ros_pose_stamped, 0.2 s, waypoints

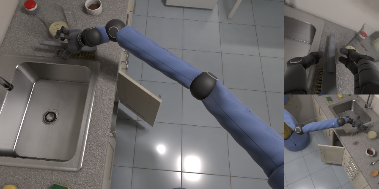R 1181 -54 977, 69 41 -59, 66 -68 31, 48, tips 0 -36 176, 15 34 178, -15 34 178. Camera 460 68 1859, 27 -27 -92, -65 -76 3
pose: {position: {x: 1.1811, y: -0.0542, z: 0.9771}, orientation: {x: -0.798, y: -0.397, z: -0.451, w: 0.033}}
gripper: {position: 0.0480}
thumb: {thumb_x: 0.0000, thumb_y: -0.0363, thumb_z: 0.1765}
index: {index_x: 0.0152, index_y: 0.0342, index_z: 0.1782}
middle: {middle_x: -0.0152, middle_y: 0.0342, middle_z: 0.1782}

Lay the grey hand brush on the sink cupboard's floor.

pose: {position: {x: 1.1825, y: -0.0548, z: 0.9740}, orientation: {x: -0.798, y: -0.396, z: -0.453, w: 0.031}}
gripper: {position: 0.0483}
thumb: {thumb_x: 0.0000, thumb_y: -0.0357, thumb_z: 0.1770}
index: {index_x: 0.0152, index_y: 0.0345, index_z: 0.1783}
middle: {middle_x: -0.0152, middle_y: 0.0345, middle_z: 0.1783}
